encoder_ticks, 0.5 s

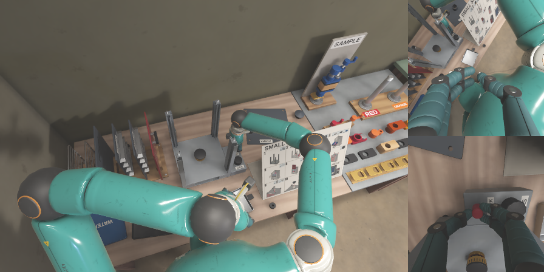R joints 87 56 -89 78 94 -68 -142, 547 -258 87, 1 0 -100, -100 -1 -1, 11, tips 0 -14 145, 12 14 146, -12 13 147. L joints 140 41 -54 119 -61 80 -29, 186 -90 508, 21 -37 -91, -87 -49 0, 4, tips 0 11 145, 12 -10 147, -12 -10 147. Torso joints 471. Base. Camera 66 34 1109, 49 -15 -86, -28 -96 1
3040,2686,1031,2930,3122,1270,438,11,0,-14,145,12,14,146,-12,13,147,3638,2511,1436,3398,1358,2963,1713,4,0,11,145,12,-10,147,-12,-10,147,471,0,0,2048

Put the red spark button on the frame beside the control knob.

3036,2683,1031,2927,3120,1273,437,0,0,-7,142,12,8,144,-12,6,145,3638,2511,1436,3398,1358,2963,1713,4,0,11,145,12,-10,147,-12,-10,147,471,0,0,2048
